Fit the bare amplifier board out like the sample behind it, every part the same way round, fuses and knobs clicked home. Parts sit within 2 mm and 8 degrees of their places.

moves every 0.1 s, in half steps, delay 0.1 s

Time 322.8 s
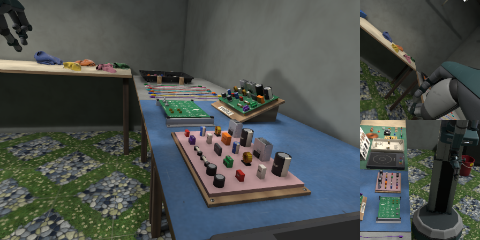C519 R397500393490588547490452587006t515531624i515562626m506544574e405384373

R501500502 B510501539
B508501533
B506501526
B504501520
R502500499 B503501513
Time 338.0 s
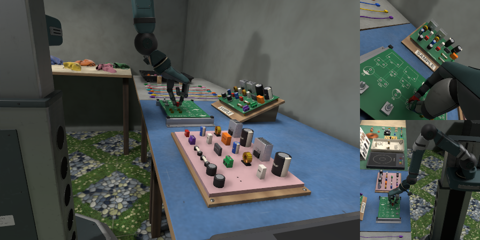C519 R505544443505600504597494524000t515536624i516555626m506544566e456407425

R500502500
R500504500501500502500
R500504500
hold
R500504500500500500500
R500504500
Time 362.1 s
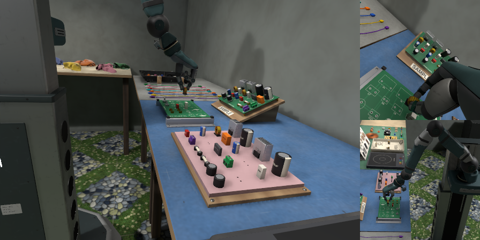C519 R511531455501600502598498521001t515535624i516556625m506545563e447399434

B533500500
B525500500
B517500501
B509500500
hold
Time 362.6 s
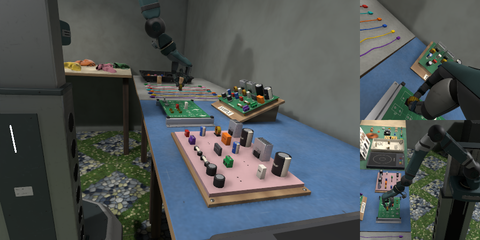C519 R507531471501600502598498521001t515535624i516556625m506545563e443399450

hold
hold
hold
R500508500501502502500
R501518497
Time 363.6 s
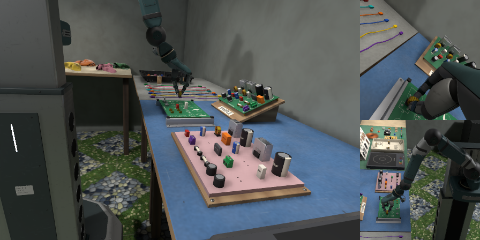C519 R507539471499600503598500520001t515535624i516556625m506545563e447405452

R500508500
hold
hold
hold
R498502501t501509498i501492498
R497504499
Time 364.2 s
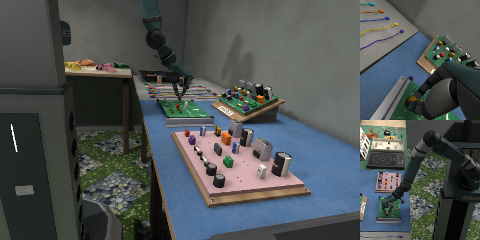C519 R507541471499600503598500520001t515535624i516557626m506545563e449407452

hold
R500504500
R500504500
R500504500
hold
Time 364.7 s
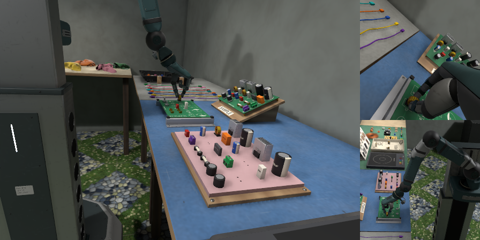C519 R507542471499600503598500520000t515536625i516557626m506545563e449407452

hold
R500500500
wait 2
R500502500
hold
R500504500
R500504500t501506498i501493498
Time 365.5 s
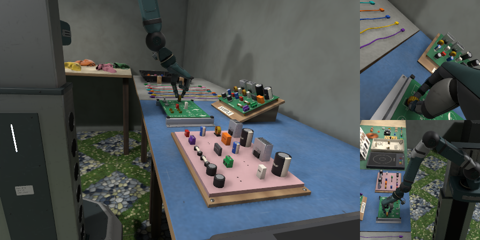C519 R507543471499600503598500520000t515536625i516557626m506545563e450408452

Rt500502499i500498499
Rt500499500i500501500
Rt500497500i500503500
Rt500495500i499505500
Rt500494500i499507499m500500502
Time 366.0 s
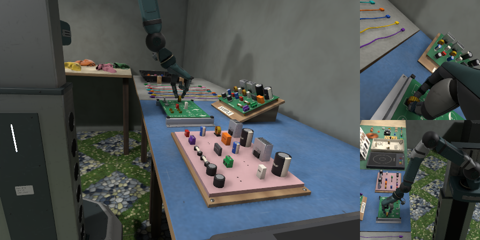C519 R507543471499600503598500520003t515533625i516559626m506545563e450408452

Rt500497500i499505499m500499507
Ri500502500m500499505
R500498500t500501500m500497505
R500490500i500499500m500499504
R500480500t501500500i500500499
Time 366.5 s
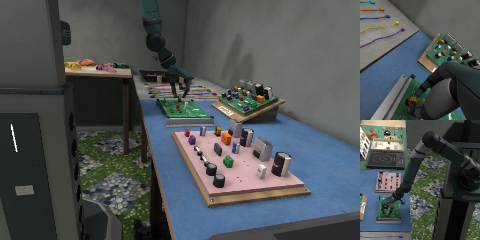C519 R507543471499600503598500520008t515530625i515564626m507542570e449408452

R503466501496492495500m500500502
R505460503489482491500t500499500m500501502
R513470506479468482500
R518486509469454474500
R520498508460446469500m500501501
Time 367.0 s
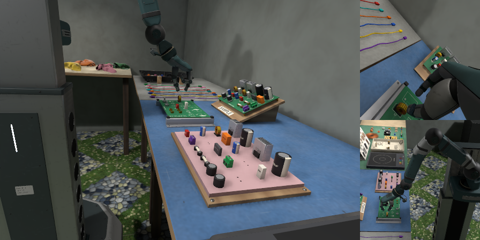C519 R509535471510599493593493536010t515529625i515565625m507543573e446403452

R520502508457446466500
R520502508457448464500
R518504509459454465500
R517504507463462470500
R512504505469472476500
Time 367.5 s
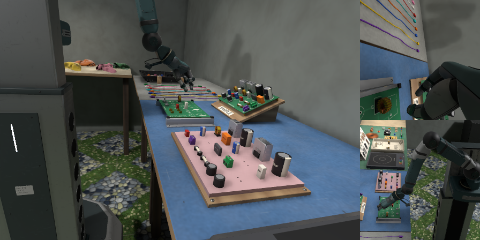C519 R516535472547583470563491577010t515529625i515565625m507544574e448407455

R509502503480480483500
R505502503486488490500
R503500501494494494500
hold
R500500500500500500500
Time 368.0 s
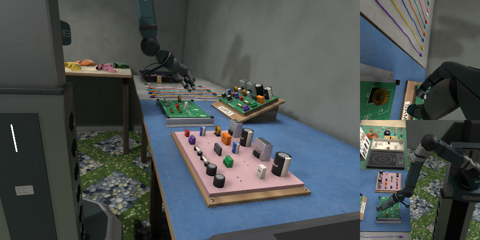C519 R518535473560572466552496585010t515529625i515565625m507544574e450411457

hold
B501500501
B510500503
B524500507
B535500510
B534500510
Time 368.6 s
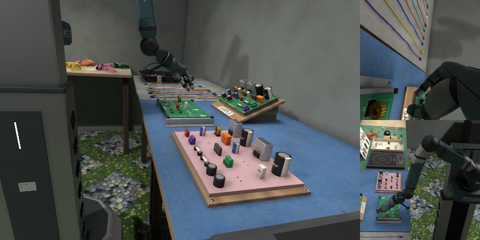C519 R515535483561572467550496586010t515529625i515565625m507544574e447411466

B523500507
B508500501
B500500490
B498500477
B500500465
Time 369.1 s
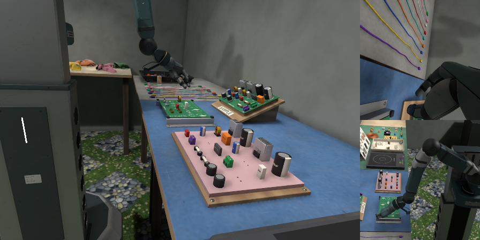C519 R514535487561572467551496586010t515529625i515565625m507544574e446411472

R500500500 B500500455
B500500445
B500500437
B500500430
R500500500 B500500425
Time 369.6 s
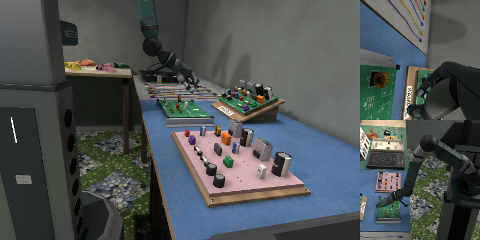C519 R522535461553572456566497575010t515529625i515565625m507544574e451411460

B500500421
B500500419
B500500420
B500500421
B500500423
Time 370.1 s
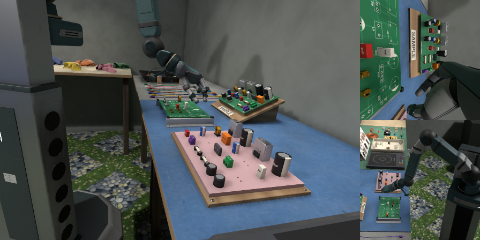C519 R523535420538572442585497552010t515529625i515565625m507544574e456411439

B500500428
B500500435
B500500442
B500500451
R500500500 B500500462
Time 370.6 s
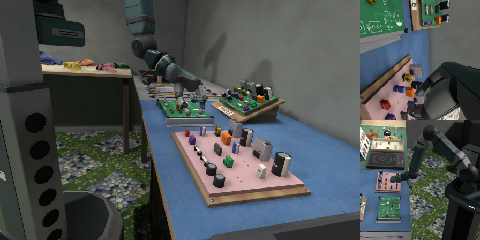C519 R516535385523572435595497530010t515529625i515565625m507544574e454411419

B500500473
R501500502 B500500484
hold
R499500503
hold
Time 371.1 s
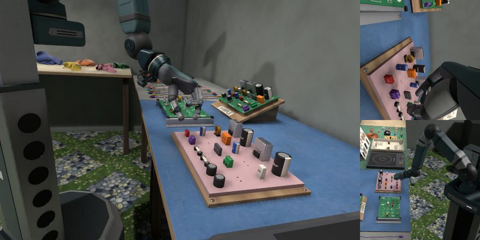C519 R512535376519572434597496523010t515529625i515565625m507544574e453411413

hold
hold
R507500496
R514504491
R515522489
R514542491498500501500
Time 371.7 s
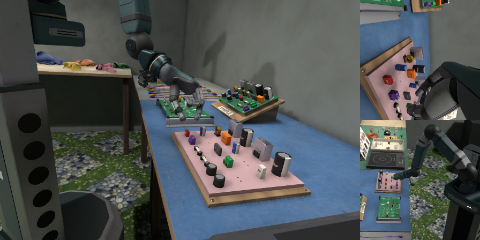C519 R514536375519572433597496524010t515529625i515565625m507544574e454413412

R509554495
R504556499
R500542500
R500526500
R499512503
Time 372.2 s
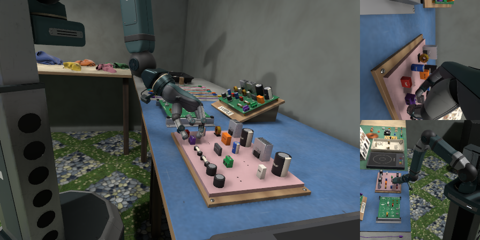C519 R515548374519572433597497524010t515529625i515565625m507544574e458424410

hold
hold
hold
R501498497
Rt500506500i500497501
hold
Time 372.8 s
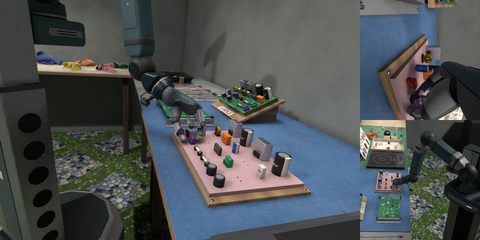C519 R515549374519572433597497524010t515529625i515565625m507544574e458424410

Ri500496500
Rt500505500i500494500
Rt500505500i501494500
Rt500501499i500498499
Rt501505498i501495498m500500499
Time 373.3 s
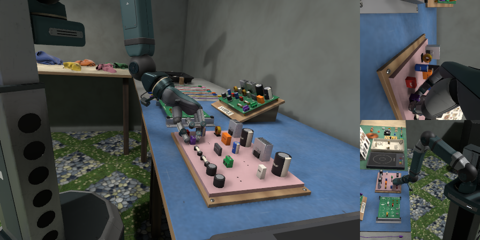C519 R515549374519572433597497524002t515535625i515560626m507544574e458424410

Rt501508497i501492497m500500497
hold
Rt501508498m500500497
Rm500500497
R500492500m500500497
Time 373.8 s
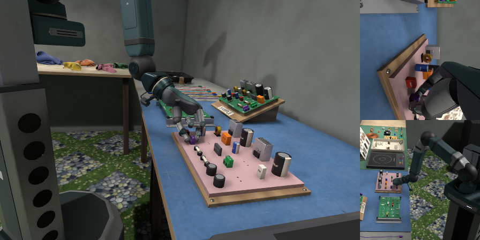C519 R515549374519572433597497524001t515536624i516559625m507544570e458424410

R500484500m500500497
R500470500
R502458499m500500497
R509444495
R521440487
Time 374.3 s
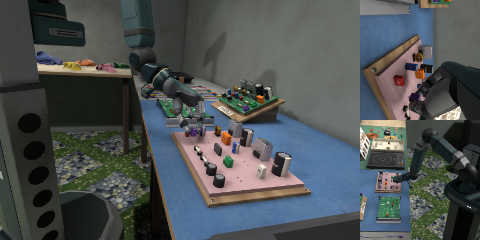C519 R516540374519572433597497524001t515536624i516559626m507544566e455417411

R546456472m500500497
R569478459502502499500
R576494454
R570498458
R557498469
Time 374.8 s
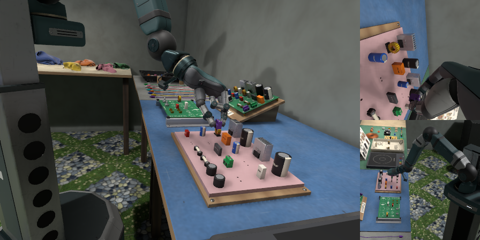C519 R530534365518572433597497523001t515536624i516559626m507544563e455416411

R545498477
R530500484
R520500489
R509500495
hold
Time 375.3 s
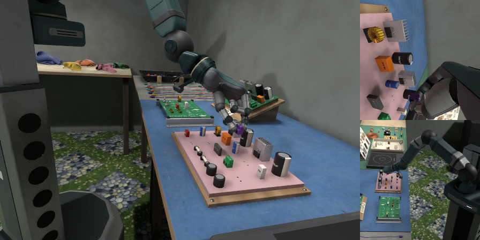C519 R539534360518572433597497523001t515536624i516559626m507544563e458423410

hold
hold
B497500503
B492500509
B486500516
B479500523
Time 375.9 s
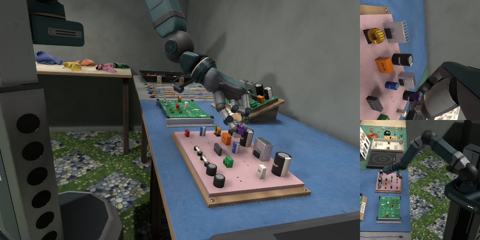C519 R540534361520572434597497525001t515536624i516559626m507544563e457423409

R501500502 B473499530
B468499537
B463499542
B458498547
R500498500 B452498554
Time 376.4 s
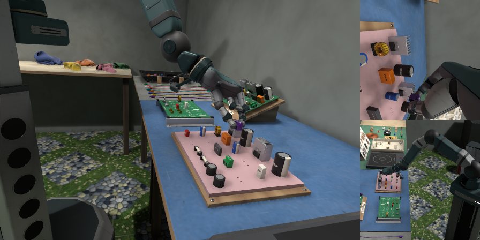C519 R540534368529572437592496538001t515536624i516559626m507544563e451423404

B448497558
R500500500 B443497563
B440496568
B437496571
B433495575
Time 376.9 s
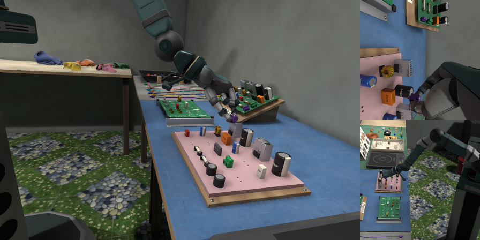C519 R539534379542572445582496557001t515536624i516559626m507544563e445422396

R501500502 B430495577
B428495579
B427494581
B425494584
B424494584
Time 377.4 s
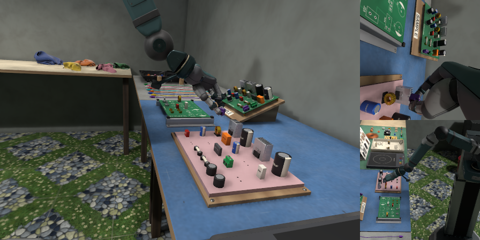C519 R534534394556572459562496579001t515536624i516559626m507544563e439422383

B424494584
B425493585
B425493584
B426494580
B427494578
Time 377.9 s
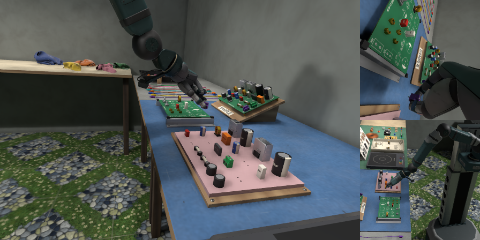C519 R524534406566572479534496594001t515536624i516559626m507544563e437422367

B429494578
B432494575
B436495570
B439495567
B443496562
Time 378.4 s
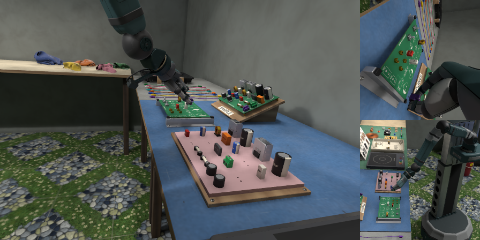C519 R511534415569572500504496600001t515536624i516559626m507544563e441422349

R501500502 B447496557
B451497551
R500500500 B456497546
B461498539
B467498534
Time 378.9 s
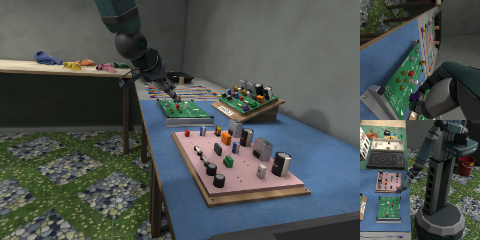C519 R501534418568572514484496599001t515536624i516559626m507544563e446422340

R500500500 B472498526
B478499520
R500500500 B484499512
R502500499 B490499508
hold
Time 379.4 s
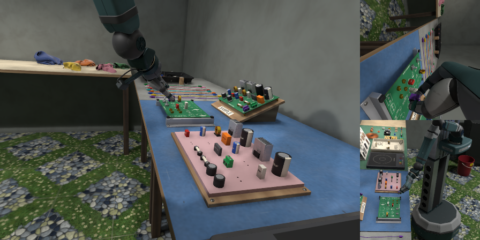C519 R499534418567572519477496597001t515536624i516559626m507544563e449422336

hold
hold
hold
hold
hold
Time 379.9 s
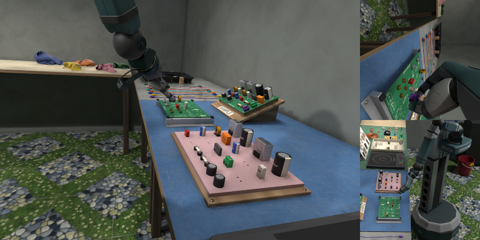C519 R499534418567572519477496597001t515536624i516559626m507544563e449422336

hold
hold
hold
R504508499501500497500
R508518498
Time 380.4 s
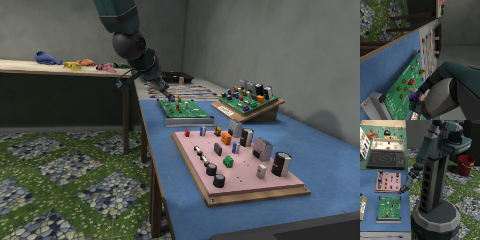C519 R499535418567572519476496597001t515536624i516559626m507544563e449423336

R510532497501500497500
R508542498501500496500
R504538499
R502526499
R500516500
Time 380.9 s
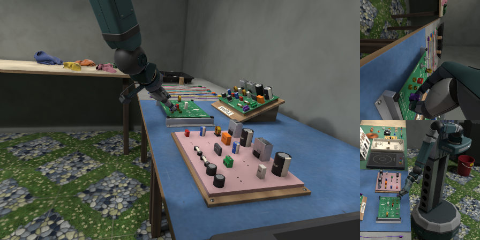C519 R501543418569570520476496597001t515536624i516559626m507544563e451430338

hold
R498502501
R498500501500500500500
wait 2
R504502499498500501500
R506504498497502503500
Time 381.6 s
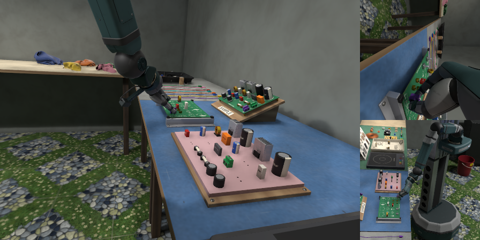C519 R500544418568570520476496597001t515536624i516559626m507544563e451431338

R504504499
hold
hold
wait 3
R500502500
R500504500
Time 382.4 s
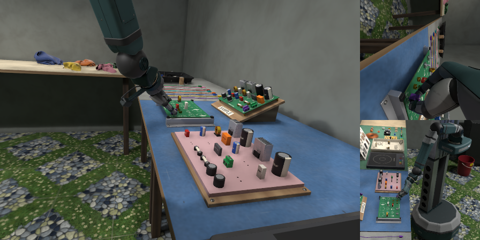C519 R501545418568571518477497597001t515536624i516559626m507544563e452432338

R500504500
R500504500
hold
hold
hold
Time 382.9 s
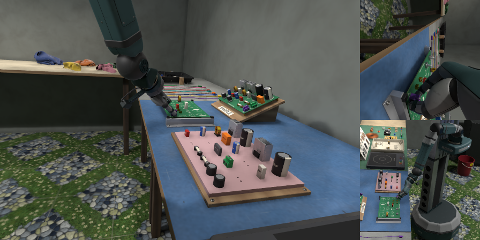C519 R501546418568571518477497597001t515536624i516559626m507544563e452433339

R500500500
R500502500
R500504500
R500504500t501506498i501494498m500501500
Rt500502499i500498499m500501500
Rt500499500i500501500m500499500
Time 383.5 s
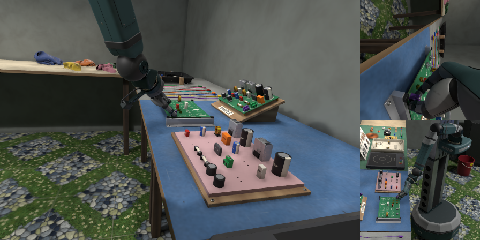C519 R501547418568571518477497597002t515536624i516560625m507545563e452433339

Rt500497500i500503500m500499500
Rt500496500i500504500
Rt500496500
Rm500500502
Rt500498500m500500504
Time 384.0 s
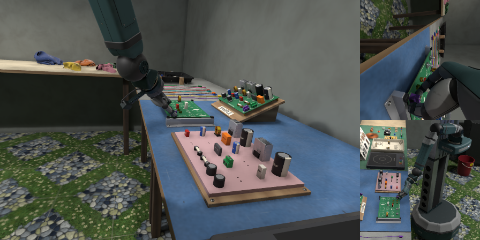C519 R501547418568571518477497597008t515531624i516564625m507544563e452433339

Rm499499506
R500492500m499500504
R500482500m500498504
R500468500m500499504
R499456498
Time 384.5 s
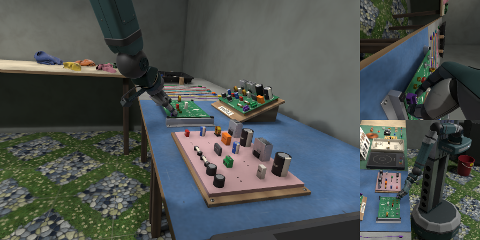C519 R501543418568571518477497597008t515530624i516564626m507542570e452430338

R499448498
R500448500m500501502
R500462500
R500476500
R500488500m500501501
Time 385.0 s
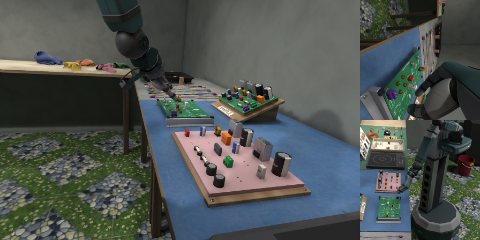C519 R501533417568571518477497597008t515530624i516564626m506543573e450422335

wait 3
Rt500499500i499502500
Rt500490502i499512502
Rt500475502i499527501
Rt500464500i500535499
Rt501467497i501529496
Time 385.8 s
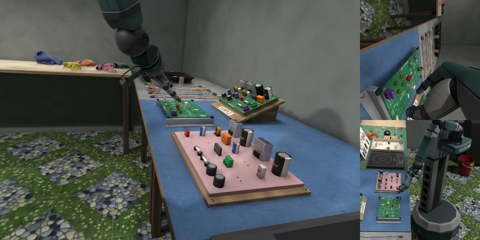C519 R501532418568571518477497597033t515515627i514583627m507543574e450421335

hold
hold
Rt500497499
hold
R497498499501502502500t500511501i500489500
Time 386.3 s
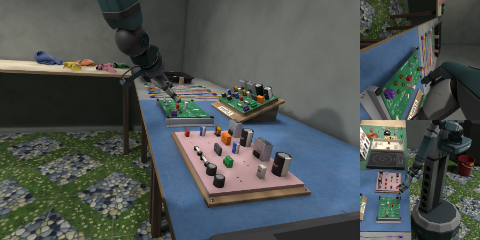C519 R501532418568571518477497597069t516488623i515601625m507543574e450421335

R490498495502504506500t500516500
R475500489502506512500t500515498i500490499
R461500483504510520500t500511493i500491488
R446500478507516529500t500512486i500488482
R431502470508520537500t500511485i500489484
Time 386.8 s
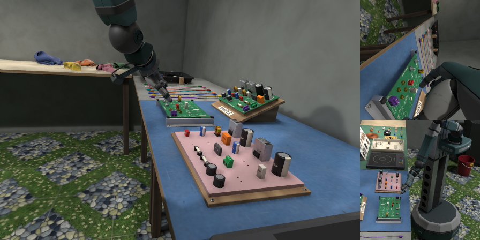C519 R493532414558580516485491598038t516509618i516581616m507543574e447417334

R419502465509524541500t501512489i501490492
R412502461508526544500t501512494i501490498
R409502460507528546500t501509498i502488500
R407504459507528546500t501510499i501489500
R407504459507528546500i501495500
